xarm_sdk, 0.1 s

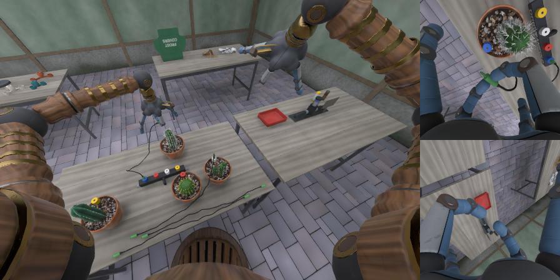R 703 -221 619, 57 2 -82, 67 -58 46, 25, tips 0 -22 163, 144 0 159, 0 22 163, -144 0 159. L 738 333 286, 4 1 -100, -76 -64 -4, 8, tips 0 14 162, 116 0 177, 0 -13 161, -116 0 176. Base. Camera 115 3 892, 63 2 -77, 3 -100 0
right.set_servo_cartesian([702.5, -221.4, 618.7, 150.7, -20.1, 60.1])
right.set_gripper_position(109)
right.move_thumb(0.0, -22.3, 162.7)
right.move_index(144.0, 0.0, 159.4)
right.move_middle(0.0, 22.4, 162.9)
right.move_ring(-144.0, 0.0, 159.4)
left.set_servo_cartesian([738.0, 333.3, 286.0, -177.7, -1.1, -50.0])
left.set_gripper_position(35)
left.move_thumb(0.0, 14.4, 161.8)
left.move_index(115.6, 0.0, 176.6)
left.move_middle(0.1, -13.2, 161.5)
left.move_ring(-115.6, -0.3, 176.5)
base.move(0.0, 0.0, 0.0)

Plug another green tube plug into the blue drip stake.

right.set_servo_cartesian([702.5, -221.5, 618.7, 150.8, -20.2, 60.1])
right.set_gripper_position(112)
right.move_thumb(0.0, -22.6, 162.8)
right.move_index(146.6, 0.0, 156.9)
right.move_middle(0.0, 23.1, 163.0)
right.move_ring(-146.6, 0.0, 156.9)
left.set_servo_cartesian([754.7, 310.6, 275.8, -180.0, 0.1, -48.0])
left.set_gripper_position(0)
left.move_thumb(0.0, 7.6, 156.8)
left.move_index(115.2, 0.0, 176.7)
left.move_middle(0.0, -4.4, 155.8)
